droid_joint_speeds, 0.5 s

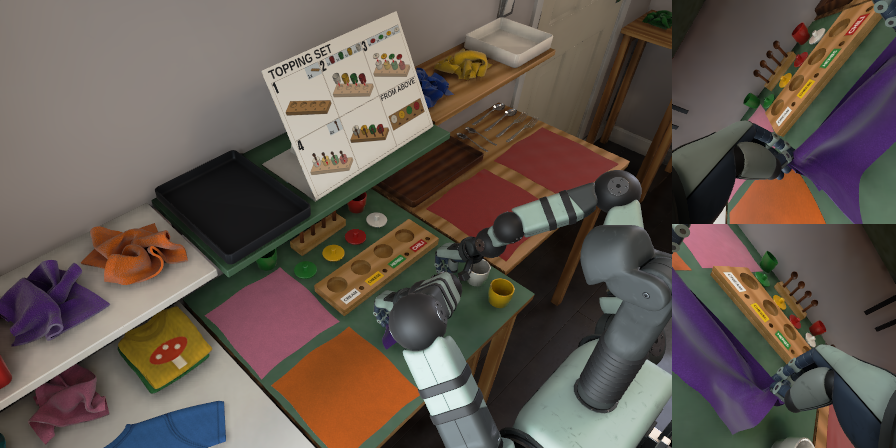R joints 138 40 39 120 47 12 -19, 508 -221 86, -1 0 -100, 100 -1 -1, 0, tips 14 37 102, 18 49 107, 3 48 105, -11 41 103. L joints 133 -3 52 103 52 2 13, 505 -14 87, -1 0 -100, -100 0 1, 0, tips 16 -48 99, 19 -53 107, 4 -39 102, -10 -40 102. Torso joints 609. Base. Camera -8 626 1165, 54 -49 -69, -68 -73 -1

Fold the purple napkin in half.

[-0.21, -0.09, -0.02, -0.25, -0.15, 0.02, -0.12, 1.00, 0.000, 0.000, 0.000, 0.000, 0.000, 0.000, 0.000, 0.000, 0.000, 0.000, 0.000, 0.000, -0.20, -0.03, -0.09, -0.24, -0.06, 0.05, -0.16, 1.00, 0.000, 0.000, 0.000, 0.000, 0.000, 0.000, 0.000, 0.000, 0.000, 0.000, 0.000, 0.000, 0.001, 0.000, 0.000, 0.000]
